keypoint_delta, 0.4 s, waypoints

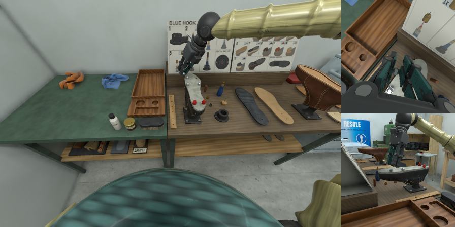R 69 306 596, -31 89 35, 89 14 43, 18. Camera 501, 0 75 66, 100 0 0

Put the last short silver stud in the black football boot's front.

R576514502488476533451466527
